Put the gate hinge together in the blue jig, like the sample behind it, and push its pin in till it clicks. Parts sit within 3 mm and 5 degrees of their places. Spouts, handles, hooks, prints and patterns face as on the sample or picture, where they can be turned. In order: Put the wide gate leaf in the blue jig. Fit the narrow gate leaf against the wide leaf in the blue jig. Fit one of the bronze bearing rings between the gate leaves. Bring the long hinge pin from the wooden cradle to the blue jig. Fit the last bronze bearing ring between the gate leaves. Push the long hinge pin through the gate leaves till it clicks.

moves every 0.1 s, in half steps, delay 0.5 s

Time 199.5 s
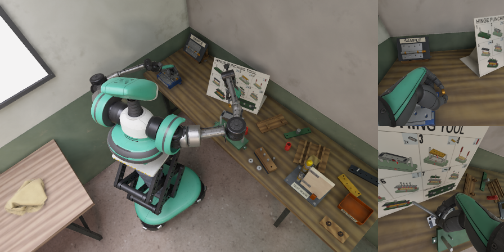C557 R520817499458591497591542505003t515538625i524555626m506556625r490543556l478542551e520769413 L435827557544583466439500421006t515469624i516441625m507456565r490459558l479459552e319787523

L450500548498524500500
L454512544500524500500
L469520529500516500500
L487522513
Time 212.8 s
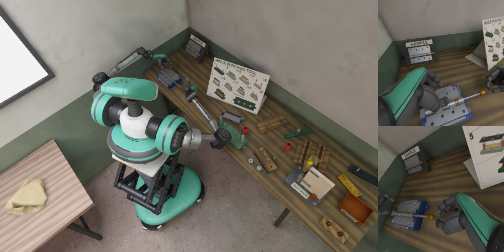C557 R447836542430549552571538560007t515536624i523558625m507557625r490540566l478539559e502814426 L420823579537583458425500434017t515475624i515431625m506456574r490460566l478461559e323787525

R495504508t500504500
R489502511t501505498i500496498m499497498
R485498515t502515494i498492497m499493496r500500498l501501498
R480498520t502518492i498491496m499491495r500500497l501501497
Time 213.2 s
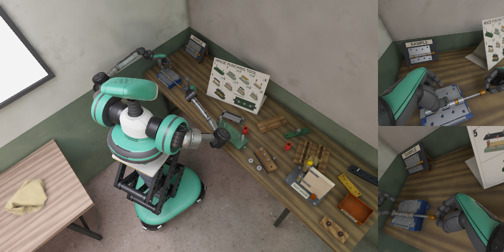C557 R445837544430549552571538560000t515539624i524553626m507551625r490540566l478539559e501814428 L420823579537583458425500434017t515475624i515431625m506456574r490460566l478461559e323787525

R476498526t502515494i498492497
R471500530t502516494r500500497l500500498
R465500535t502510497i498495499m499496499r500500497l500500498
R463500537t501506498i499497499m500498499r500501498
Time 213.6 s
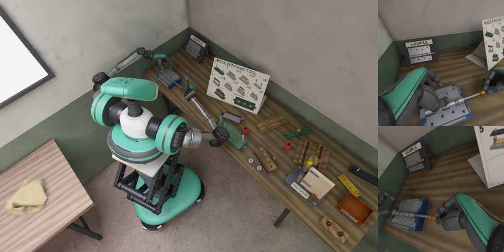C557 R444837546430550551571538560000t515541624i524550625m506550625r490540566l479539559e499815430 L420823579537583458425500434017t515475624i515431625m506456574r490460566l478461559e323787525

R463500537e473500538
R463502537e473498538
R463500535r500500501l500500501e473500536
R463500531e473502532
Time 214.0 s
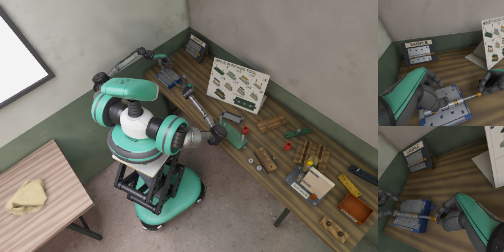C557 R440837551430550551571538560000t514542624i524549625m506549624r490540562l479540556e495816435 L420823579537583458425500434017t515475624i515431625m506456574r490460566l478461559e323787525

R465500527
R468502523
R470500519
R470500519t502509498m500497500
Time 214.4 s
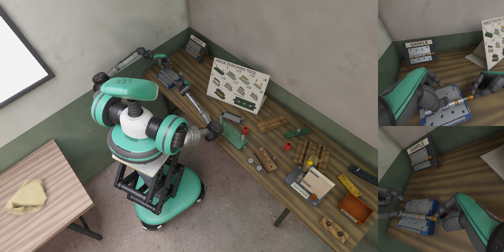C557 R434837557430550551571538560000t514541624i524549625m506549624r490541561l479540555e491816442 L420823579537583458425500434017t515475624i515431625m506456574r490460566l478461559e323787525

hold
R470500517t502511497i498496499m500496499
Rt502513496r500500499
R470500517i498496498l501500499
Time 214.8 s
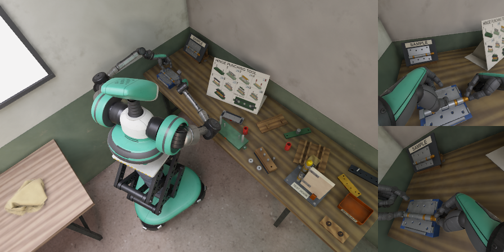C557 R432837559431550552571538559000t514540624i524548625m506548624r490541562l478540556e488816445 L420823578537583458425500434017t515475624i515431625m506456574r490460566l478461559e323787525

R477500512t502505498i500504500m500503500r500500501l501500500 L495500506
R486498505t501490500i502514502m501512501r500500502l500500502 L495498506
R499494494t501479501i501524501m501524502l500500503 L495490506
R516490481500500500500t501476501i501526501m500522502r500500502 L496482504
R533476471498502498500t500484500i500521499m500520501r500500502l500500502 L498474500
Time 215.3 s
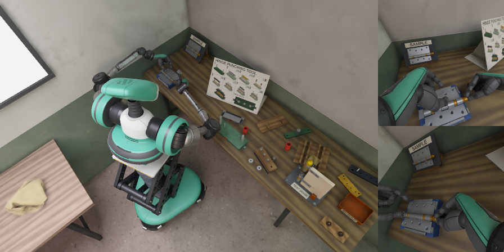C557 R432837559431551551571538559000t514540624i523548625m506548624r490541562l478540556e488816445 L420823578537583458425500434017t515475624i515431625m506456574r490460566l478461559e323787525

R537460465t500494500i499507499m499509500r500500502e539480473 L502470498
R533444465t500499500i499500500m500503500e540474479 L502466498
R527432468i500498500 L500468498
R523432472t500501500i500498500 L498474500
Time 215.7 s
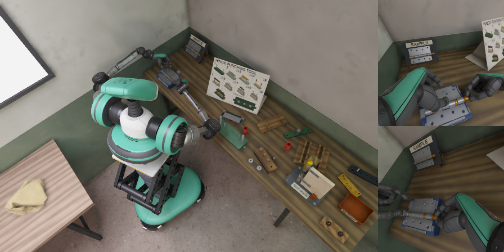C557 R432836558430550551570538560019t515529625i524563626m507562625r490541563l478540558e490816443 L419821580537583458425500434017t515475624i515431625m506456574r490460566l478461559e323786525

R520436476500498500500 L500476500
R516452481 L500484500
R511470489 L500490498
R505486494
